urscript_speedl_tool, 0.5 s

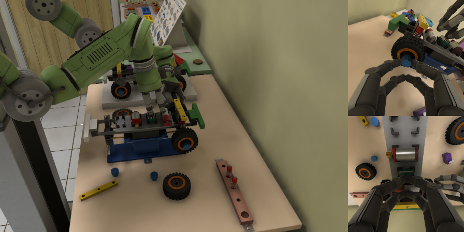R -55 506 742, 17 98 3, -17 0 99, 0, tips 19 -4 144, 18 5 144, -18 5 146, -18 -4 146. L -11 592 873, 12 44 -89, -87 -39 -31, 17, tips 18 16 146, 18 -17 146, -18 -7 143, -18 6 143. Base. Camera 670, 0 58 81, 100 0 0

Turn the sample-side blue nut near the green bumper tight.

speedl(in_tool([-0.001, 0.000, 0.000, 0.00, 0.00, 0.00]), a=5) # right
rq_move(255) # right
set_thumb([0.000, 0.000, 0.000]) # right
set_index([0.000, 0.000, 0.000]) # right
set_middle([0.000, 0.000, 0.000]) # right
set_ring([0.000, 0.000, 0.000]) # right
speedl(in_tool([0.011, -0.024, -0.001, 0.36, 0.02, 1.64]), a=5) # left
rq_move(252) # left
set_thumb([0.000, -0.004, -0.003]) # left
set_index([0.000, 0.008, -0.005]) # left
set_middle([0.000, 0.006, -0.003]) # left
set_ring([0.000, -0.006, -0.003]) # left
set_base([0.000, 0.000, 0.000])
